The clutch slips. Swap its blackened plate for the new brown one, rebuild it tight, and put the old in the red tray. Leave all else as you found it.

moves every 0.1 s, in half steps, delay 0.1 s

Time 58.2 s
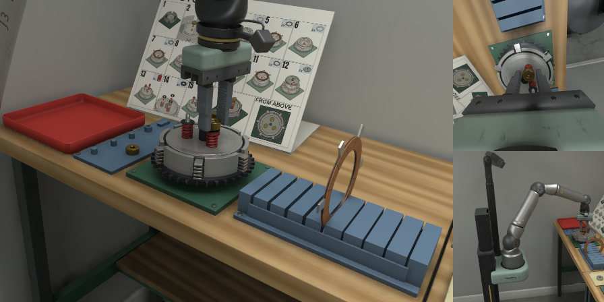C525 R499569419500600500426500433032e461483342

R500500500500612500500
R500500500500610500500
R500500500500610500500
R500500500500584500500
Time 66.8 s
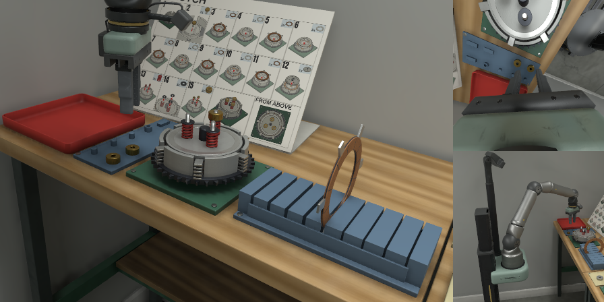C525 R466567429500600500481500402032e451484343

R581484506500608500500
R586488506500608500500e505518524
R585490508500606500500
R579494507500606500500
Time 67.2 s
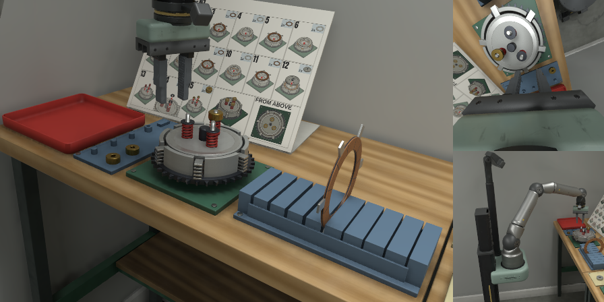C525 R484563431500600500414500449032e452486347

R578500505499606498500
R561512505499600498500
R541524505500586500500
R521532502500550500500
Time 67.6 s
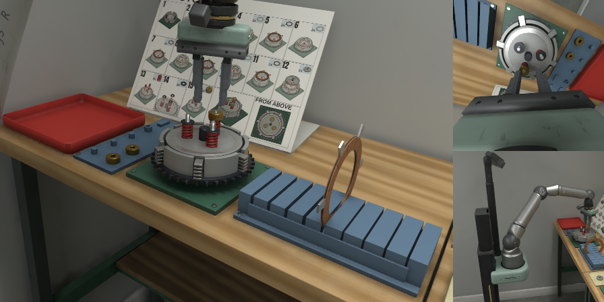C525 R498564432500600500403500525032e455492353

R507536500
R499522498
R499508498
R500500500502500499500
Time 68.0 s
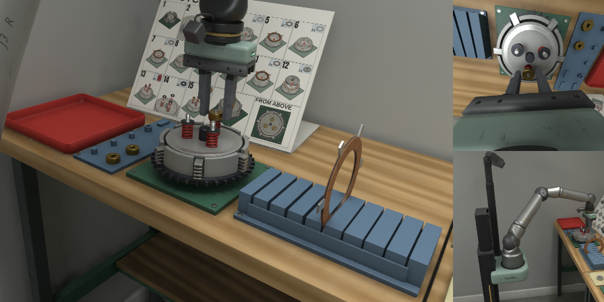C525 R500570432500600500408500538032e455495355

hold
hold
R500500500500500500468
hold
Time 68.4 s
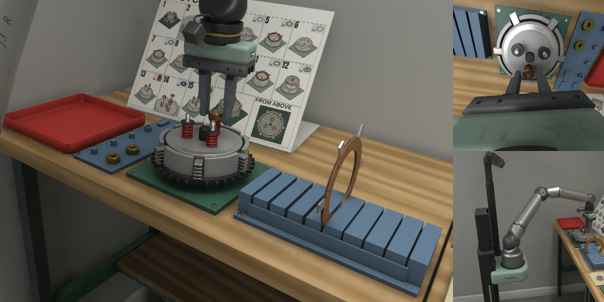C525 R500570432500600500408500538027e455494355

hold
hold
R500500500500492500500
R500500500500452500500
R500500500500408500500
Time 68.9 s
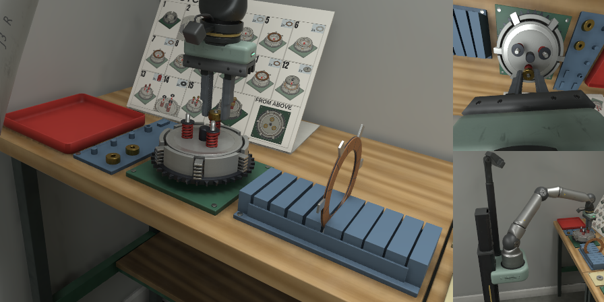C525 R500570432500600500407500537024e455494355

R500500500500390500500
R500500500500388500500
R500500500500388500500
R500500500500388500500
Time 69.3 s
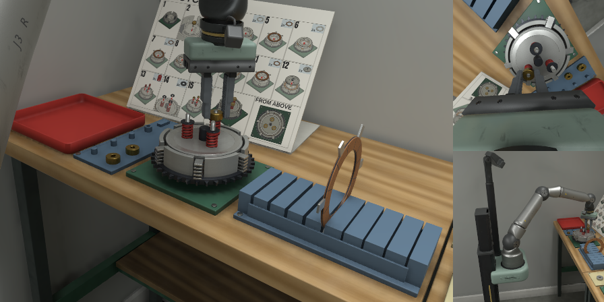C525 R500570432500600500408500461024e460492353

R500500500500388500500
R500500500500390500500
R500500500500390500500
R500500500500388500500
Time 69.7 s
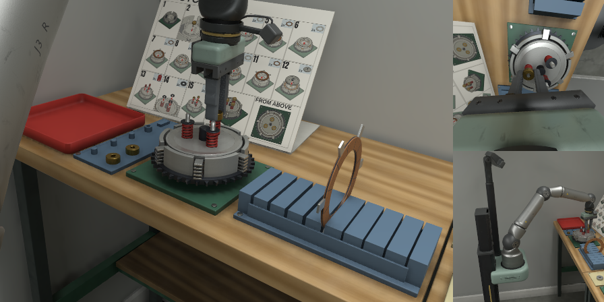C525 R500570432500600500469500405024e465491351

R500500500500388500500
R500500500500390500500
R500500500500390500500
R500500500500388500500
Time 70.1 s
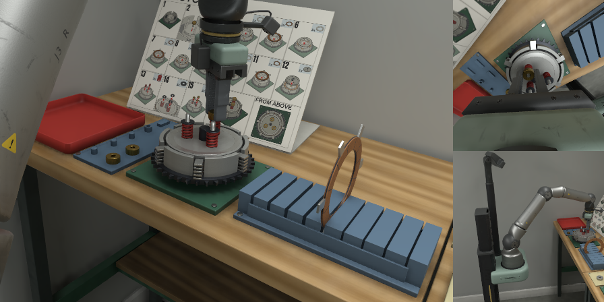C525 R500570432500600500553500415024e470490349

R500500500500388500500
R500500500500390500500
R500500500500390500500
R500500500500388500500
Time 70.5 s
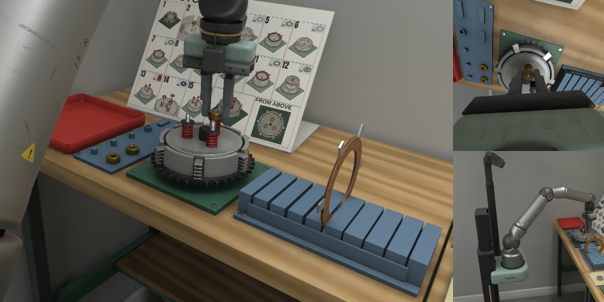C525 R500570432500600500599500484024e476490347

R500500500500388500500
R500500500500390500500
R500500500500390500500
R500500500500388500500
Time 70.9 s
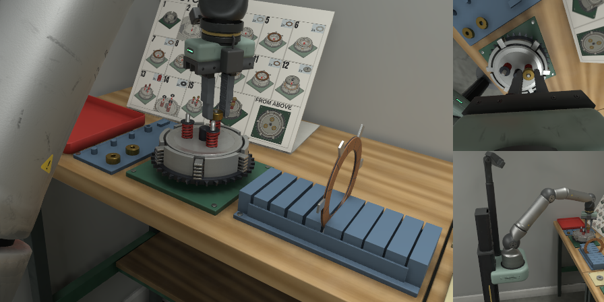C525 R500570432500600500576500565024e481490346

R500500500500388500500
R500500500500390500500
R500500500500390500500
R500500500500388500500
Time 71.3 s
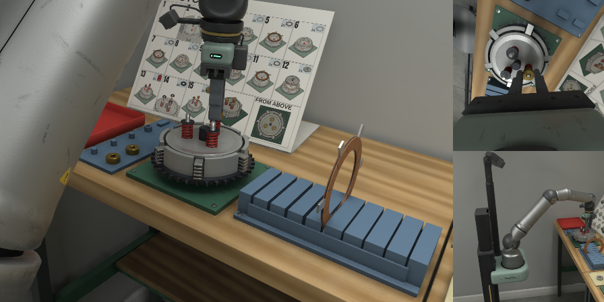C525 R500570432500600500501500600024e486492344

R500500500500388500500
R500500500500390500500
R500500500500390500500
R500500500500396500500
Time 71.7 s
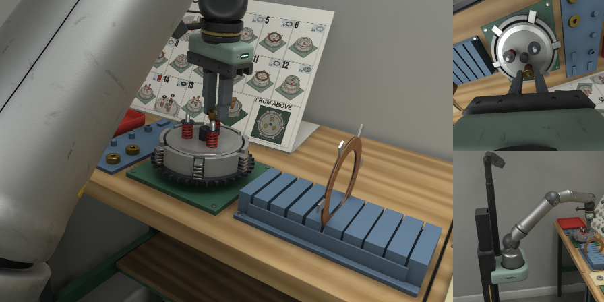C525 R500570432500600500425500566024e492493343

R500500500500436500500
R500500500500478500500
hold
hold
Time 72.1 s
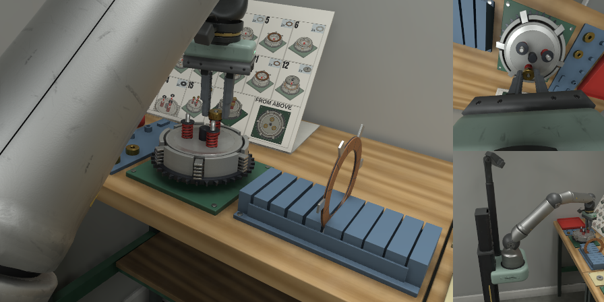C525 R500570432500600500402500521024e495495343

R500500500500502500510
R500500500500502500508
hold
hold
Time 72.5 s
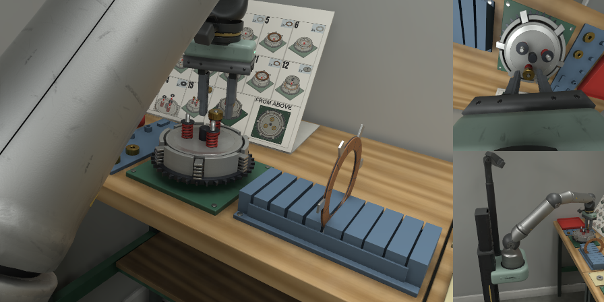C525 R500570432500600500402500521033e495495343

R500500500500508500500
R500500500500548500500
R500500500500590500500
R500500500500606500500
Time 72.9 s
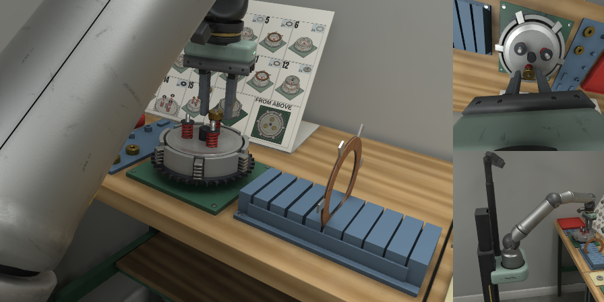C525 R500570432500600500407500537032e494494343

R500500500500610500500
R500500500500612500500
R500500500500610500500
R500500500500610500500
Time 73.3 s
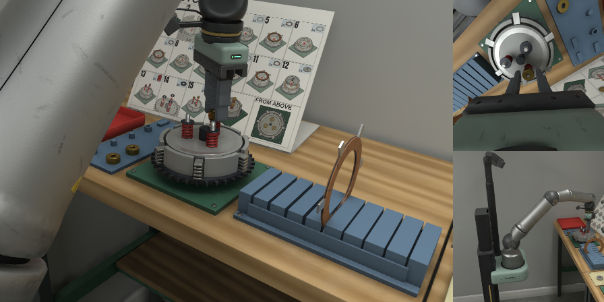C525 R500570432500600500466500594032e488492344

R500500500500612500500
R500500500500612500500
R500500500500610500500
R500500500500610500500
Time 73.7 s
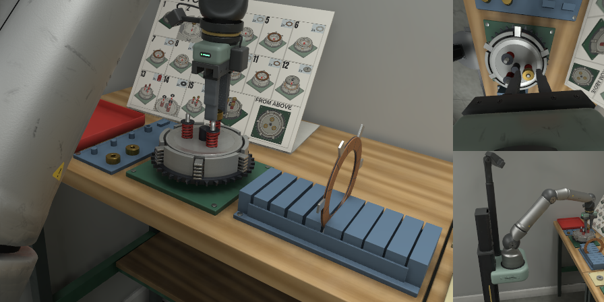C525 R500570432500600500550500587032e483491345

R500500500498610501500
R500500500498612501500
R500500500500612500500
R500498500500610500500
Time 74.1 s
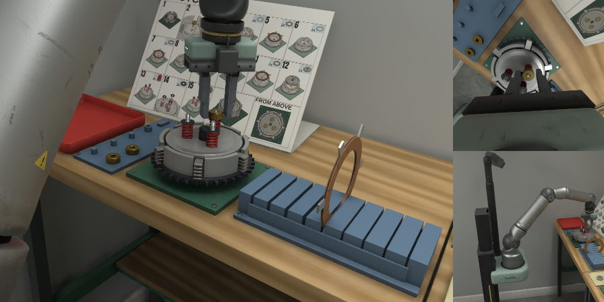C525 R500570432500600500598500519032e478490347

R500500500500610500500
R500502500500612500500
R499500498500612500500
R500500500500610500500
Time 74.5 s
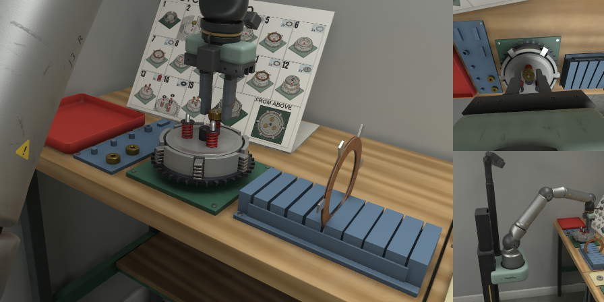C525 R500570432500600500578500438032e473490348

R500500500500610500500
R500500500500612500500
R500500500500610500500
R500500500500610500500
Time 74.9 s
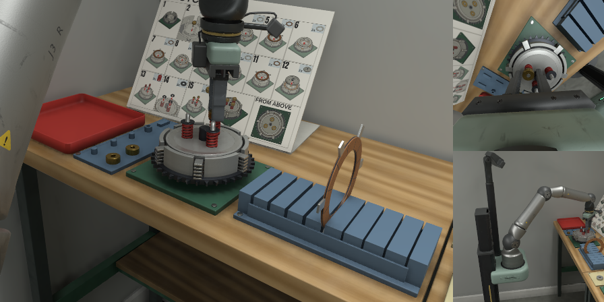C525 R500570432500600500504500400032e468490350

R500500500500612500500
R500500500500612500500
R500500500500610500500
R500500500500610500500e471512514
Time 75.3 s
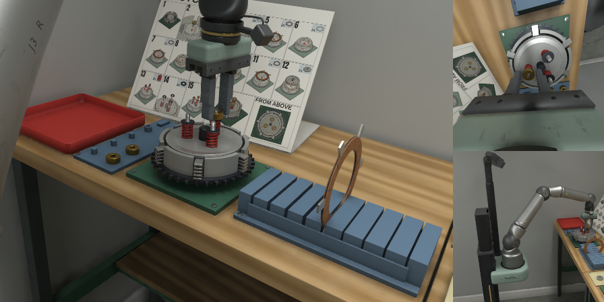C525 R500570432500600500427500432032e463491352

R500500500500612500500
R498500501500610500500
R500500500500602500500
R500502500500564500500
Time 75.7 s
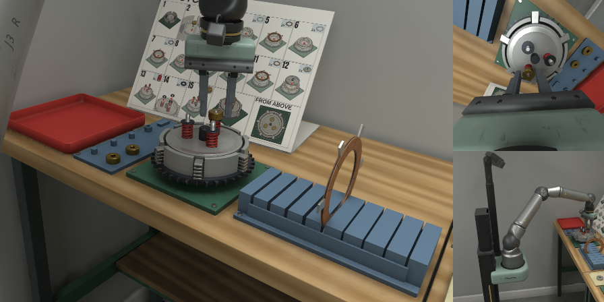C525 R500570432500600500401500511032e457494354

hold
hold
hold
R500500500500500500468
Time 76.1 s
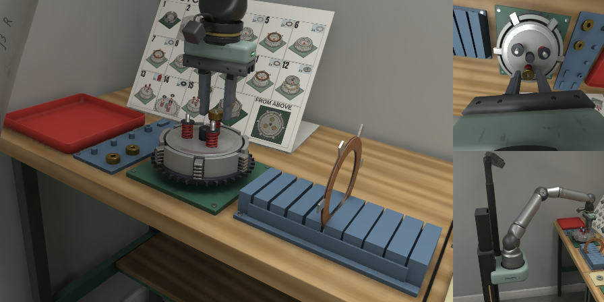C525 R500570432500600500408500538032e455494355

hold
hold
hold
R500500500500492500500
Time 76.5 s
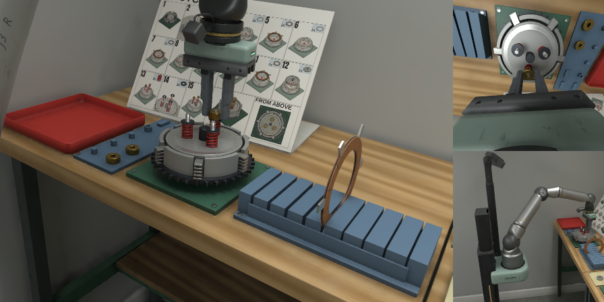C525 R500570432500600500408500538023e455494355

R500500500500452500500
R500500500500410500500
R500500500500392500500
R500500500500390500500
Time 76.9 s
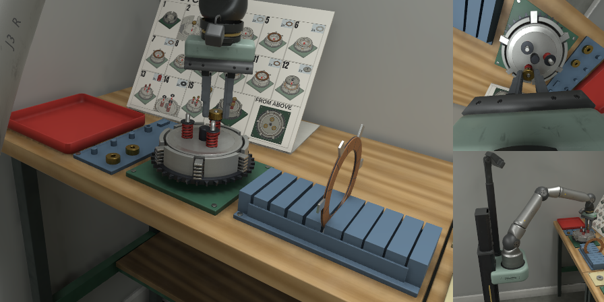C525 R500570432500600500400500492023e457493354

R500500500500388500500
R500500500500388500500
R500500500500390500500
R500500500500388500500
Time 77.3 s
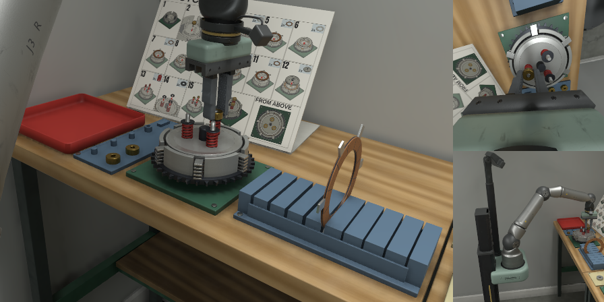C525 R500570432500600500441500419023e463492352

R500500500500388500500
R500500500500390500500
R500500500500390500500
R500500500500388500500
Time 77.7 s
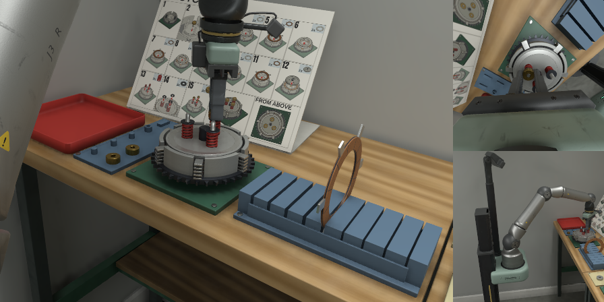C525 R500570432500600500522500403023e468491350

R500500500500388500500
R500500500500390500500
R500500500500388500500
R500500500500388500500
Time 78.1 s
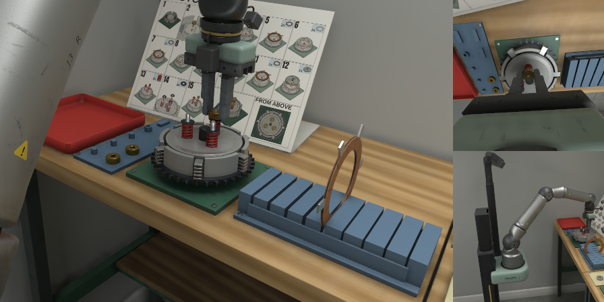C525 R500570432500600500589500454023e473490348

R500500500500390500500
R500500500500390500500
R500500500500388500500
R500500500500388500500
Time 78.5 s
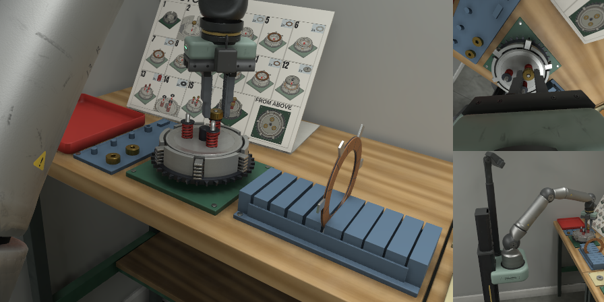C525 R500570432500600500593500537023e478490346

R500500500500388500500
R500500500500390500500
R500500500500390500500
R500500500500388500500
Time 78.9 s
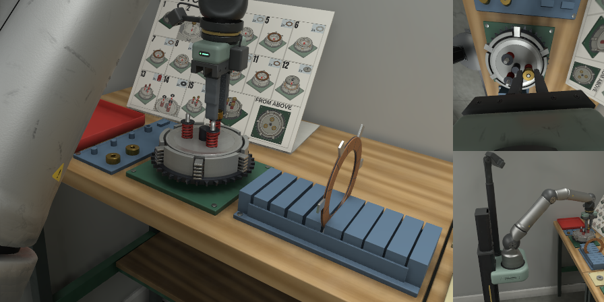C525 R500570432500600500532500595023e483491345

R500500500500388500500
R500500500500390500500
R500500500500390500500
R500500500500388500500
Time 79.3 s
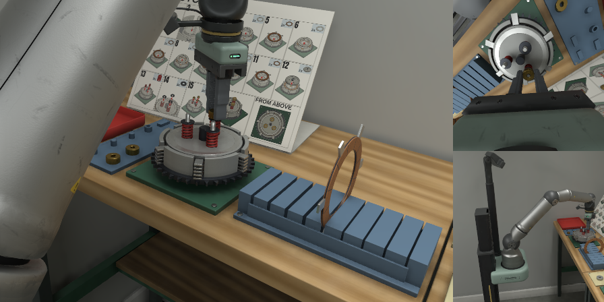C525 R500570432500600500449500586023e489492344

R500500500500388500500
R500500500500396500500
R500500500500436500500
hold
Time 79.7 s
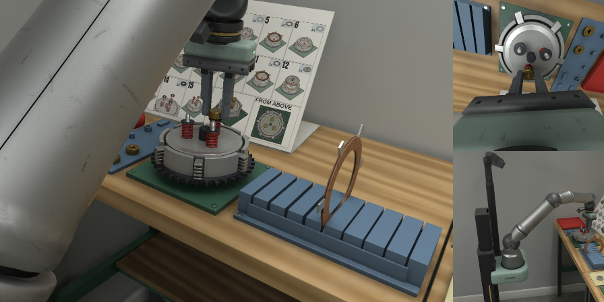C525 R500570432500600500403500525023e494495343

hold
hold
R500500500500500500510
R500500500500500500509
hold
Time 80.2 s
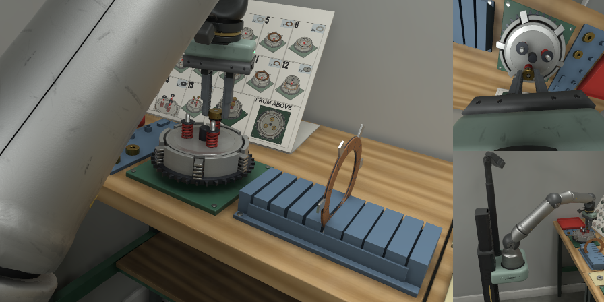C525 R500570432500600500402500521025e495495343

hold
R500500500500526500500
R500500500500572500500
R498500501500602500500
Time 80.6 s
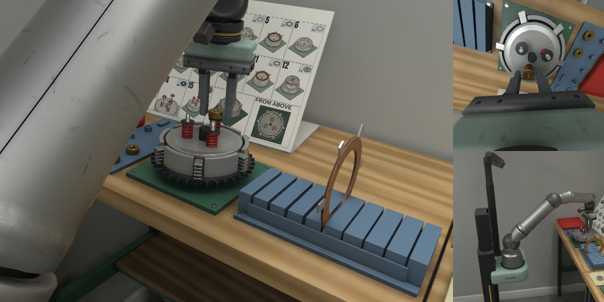C525 R500570432500600500404500529032e494495343

R500498500500610500500
R500498500500610500500
R500500500500612500500
R500500500500610500500
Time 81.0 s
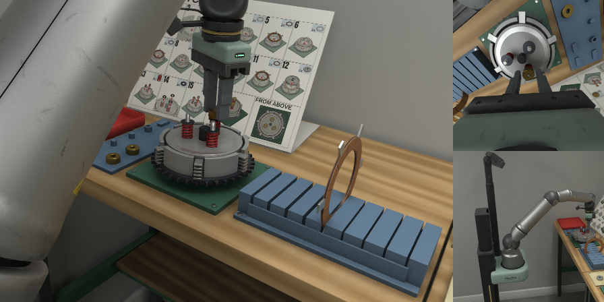C525 R500569432500600500456500590032e489493344

R500500500500610500500
R500500500500612500500
R500500500498612501500
R499500498500610500500
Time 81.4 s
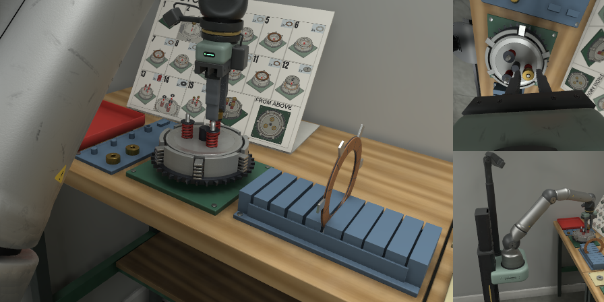C525 R500569432500600500540500592032e484491345

R500500500500610500500
R500500500500612500500
R500500500500610500500
R500500500500610500500
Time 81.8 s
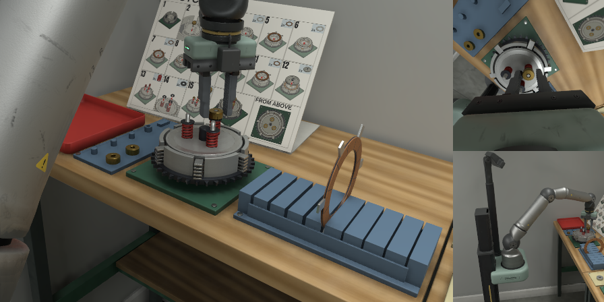C525 R500569432500600500596500530032e478490346

R500500500500612500500
R500502500500612500500
R500500500500610500500
R500500500500610500500
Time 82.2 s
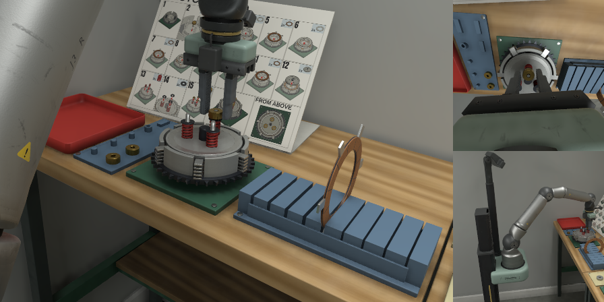C525 R500569432500600500585500447032e473490348

R500500500500612500500
R500500500500612500500
R500500500500610500500
R500500500500610500500
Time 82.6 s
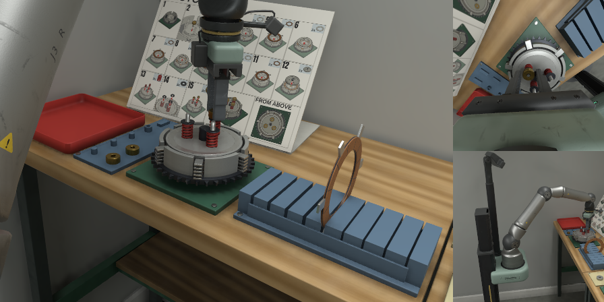C525 R500569432500600500515500401032e468490350

R500500500500612500500
R500500500500612500500
R500500500500610500500
R500500500500610500500
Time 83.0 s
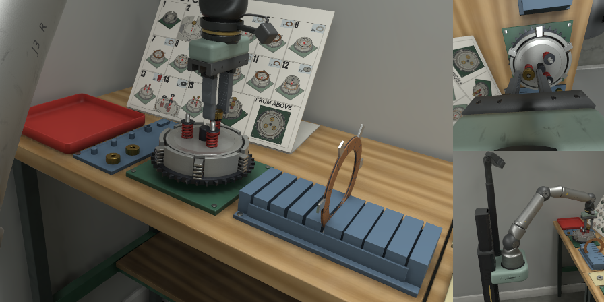C525 R500569432500600500435500424032e463491351

R500500500500612500500
R500500500500612500500e469510512
R500500500500610500500
R498502501500584500500
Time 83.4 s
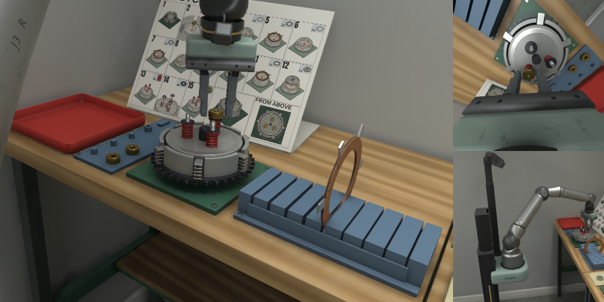C525 R500569432500600500400500500032e458493354

R500500500500540500500
hold
hold
R502500499499498498468
